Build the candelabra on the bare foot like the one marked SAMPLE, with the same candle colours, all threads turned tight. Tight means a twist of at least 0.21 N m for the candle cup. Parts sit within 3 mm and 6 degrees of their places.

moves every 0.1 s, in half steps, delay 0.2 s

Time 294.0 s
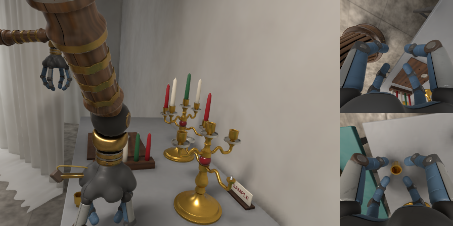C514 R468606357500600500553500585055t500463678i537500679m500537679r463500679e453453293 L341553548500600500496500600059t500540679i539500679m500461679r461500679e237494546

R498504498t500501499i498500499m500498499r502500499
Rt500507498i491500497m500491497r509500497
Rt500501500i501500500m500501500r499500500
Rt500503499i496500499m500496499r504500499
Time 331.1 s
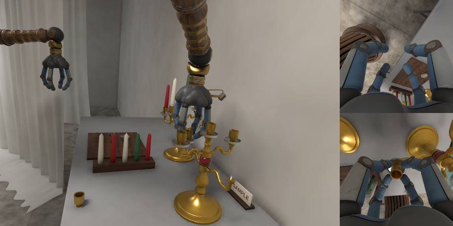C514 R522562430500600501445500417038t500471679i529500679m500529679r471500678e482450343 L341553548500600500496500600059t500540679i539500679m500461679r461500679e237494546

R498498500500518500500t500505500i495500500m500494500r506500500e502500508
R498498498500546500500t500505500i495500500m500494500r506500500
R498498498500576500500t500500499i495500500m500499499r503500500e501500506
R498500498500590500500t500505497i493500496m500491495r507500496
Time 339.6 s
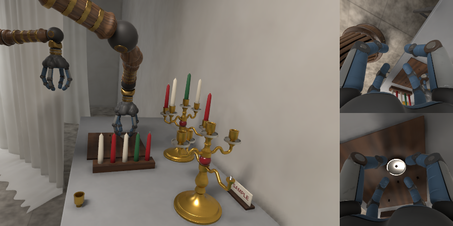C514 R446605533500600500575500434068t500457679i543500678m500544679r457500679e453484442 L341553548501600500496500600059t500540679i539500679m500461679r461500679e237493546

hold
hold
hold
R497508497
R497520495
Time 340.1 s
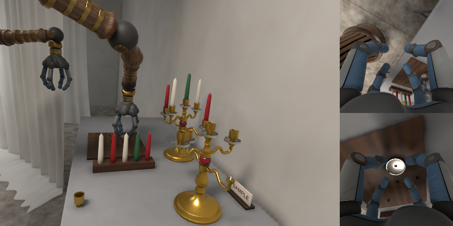C514 R446605533500600500575500434068t500457679i543500678m500544679r457500679e453484441 L341553548501600500496500600059t500540679i539500679m500461679r461500679e237493546

R497524495
R499522494
R499514496
hold
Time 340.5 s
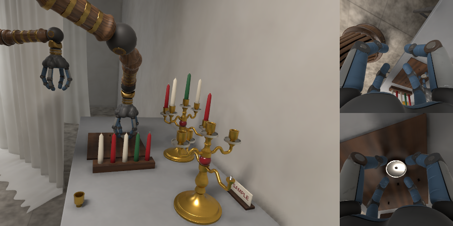C514 R446609533500600500575500434068t500457679i543500678m500544679r457500679e452486442 L341553548501600500496500600059t500540679i539500679m500461679r461500679e237493546

hold
hold
Rt500505500i496500500m500494500r505500500
hold
R500498498500498500500t500505500i496500500m500494500
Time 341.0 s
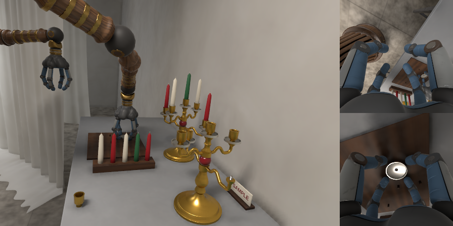C514 R446611533500600500575500434068t500457679i543500678m500544679r457500679e451488442 L341553548501600500496500600059t500540679i539500679m500461679r461500679e237493546

Rt500505500i496500500m500494500r505500500
Rt500505500i496500500m500494500r505500500
R499498496t500505500i496500500m500494499r505500500
Rt500499500i496500500m500499499r500499500
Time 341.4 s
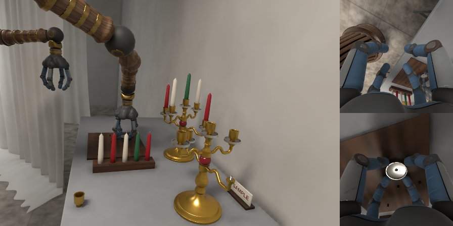C514 R446611533500600500575500434055t500463679i539500678m500537679r462500679e451488442 L341553548501600500496500600059t500540679i539500679m500461679r461500679e237493546

Rt500503499i498500499m500495498r503500499
Rt500508497i492500497m500488496r510500496
R499496496t500513495i486500494m500482493r517500493
R501478494t500514494i483500493m500480492r519500492
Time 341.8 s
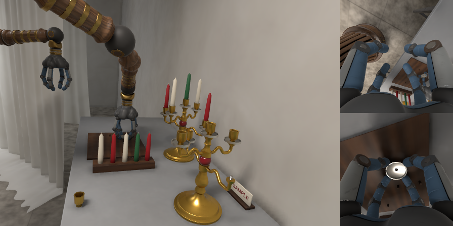C514 R446611533500600500575500434052t500464679i536500679m500536679r464500679e451488442 L341553548501600500496500600059t500540679i539500679m500461679r461500679e237493546

R505458487e523472491
R516444462r517500492e545458471
R522438435e561454445
R531438421e564454432
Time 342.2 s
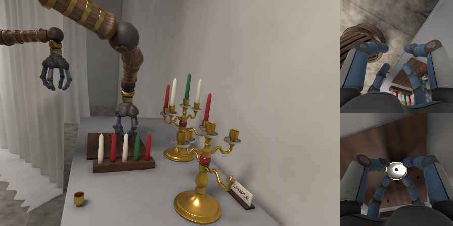C514 R446605531501600500575500434049t500466679i535500678m500534679r466500678e454484440 L341553548501600500496500600059t500540679i539500679m500461679r461500679e237493546

R535444412e561456427
R535448410e554458424
R535448410e548460423
R537450410e543460420
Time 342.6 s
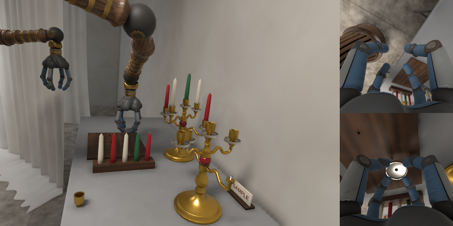C514 R453592513501600501575500434049t500466679i535500678m500534679r466500678e469473425 L341553548501600500496500600059t500540679i539500679m500461679r461500679e237494546

R537452410e537464420
R539454409e532462417
R541456409e528458416
R543458408e523462413
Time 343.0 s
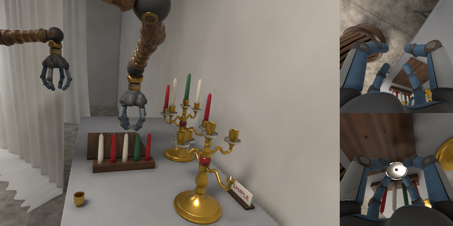C514 R461581493501600501575500434049t500466679i535500678m500534679r466500678e479463405 L341553548501600500496500600059t500540679i539500679m500461679r461500679e237494546

R543460408e517466414
R542462406e513462413
R542464406498502500500e507466416
R543466408i484499493r517501493e505468413
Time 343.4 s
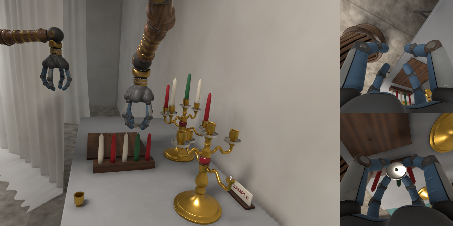C514 R470572473501600501575500434049t500466679i535500678m500534679r466500678e485453385 L341553548501600500496500600059t500540679i539500679m500461679r461500679e237493546

R545464408e498462412
R545466408e493464417
R545462410e489462418
R545460412e486462419
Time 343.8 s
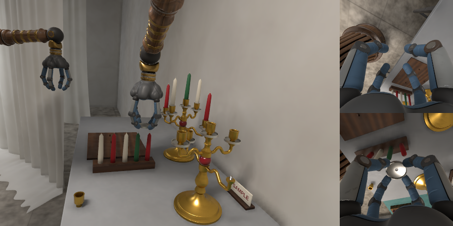C514 R480565453501600501575500434049t500466679i535500678m500534679r466500678e485444364 L341553548501600500496500600059t500540679i539500679m500461679r461500679e237493546

R545458412e482466420
R543460412e477464427
R546456414e474460432
R546456416e472466431
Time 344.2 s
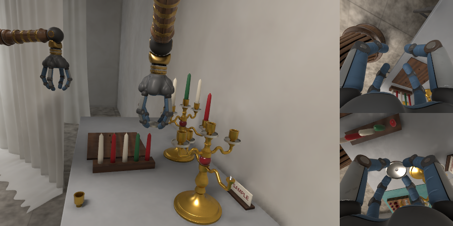C514 R490556433500600500575500434049t500466679i535500678m500534679r466500678e482436344 L341553548501600500496500600059t500540679i539500679m500461679r461500679e237493546

R548454415e471470435
R548456415e470474441
R549458417e469476444
R552466414e470484451
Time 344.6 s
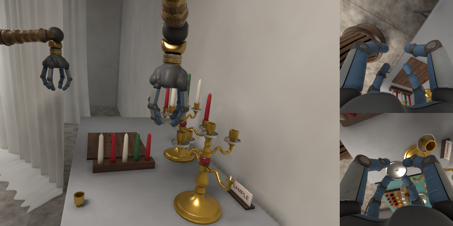C514 R501546414500600500575500434049t500466679i535500678m500534679r466500678e475427327 L341553548500600500496500600059t500540679i539500679m500461679r461500679e237494546

R554474414e471490453
R554484414e474498457
R558494413e479506464
R564510420e491522477
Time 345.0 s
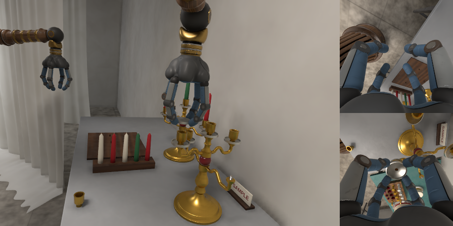C514 R512539395500600500575500434049t500466679i535500678m500534679r466500678e467423314 L341553548500600500496500600059t500540679i539500679m500461679r461500679e237494546

R570528431e502538489
R571544445e513546505
R574554454e520556514
R572564465e524560523
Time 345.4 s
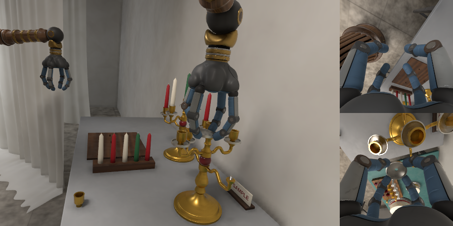C514 R527543378500600500575501434049t500466679i535500678m500534679r466500678e464427308 L341553547500600500496500600059t500540679i539500679m500461679r461500679e237494546

R565566471
R545556481
R523542493
R508522498
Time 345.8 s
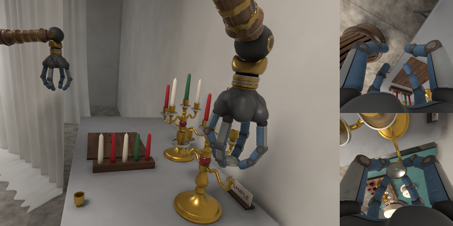C514 R543558370499600500575501434049t500466679i535500678m500534679r466500678e468440311 L341553548500600500496500600059t500540679i539500679m500461679r461500679e237493546

hold
Ri484500493m498481492r516500493
hold
hold
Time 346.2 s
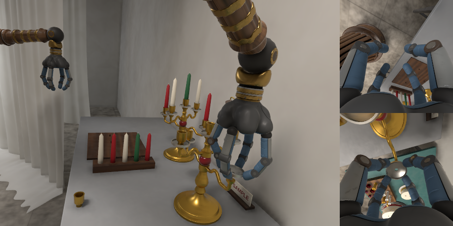C514 R545562369500600500575500434049t500466679i535500678m500534679r466500678e469446313 L341553547500600500496500600059t500540679i539500679m500461679r461500679e237493546

hold
hold
R497496503
hold
hold
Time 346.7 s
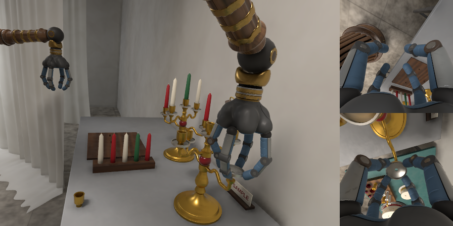C514 R545562369500600500575500434049t500466679i535500678m499534679r466500678e469446313 L341553547500600500496500600059t500540679i539500679m500461679r461500679e237493546

R496498501
Ri484499493m500481492r517501493
R496502501
R496508501502500498500
R496514501
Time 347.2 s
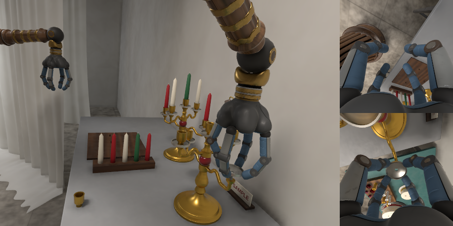C514 R545562370500600500575500434049t500466679i535500678m500534679r466500679e469446313 L341553547500600500496500600059t500540679i539500679m500461679r461500679e237493546

R496514499e506508507
R498512500e507506511
R498510500
R496508499
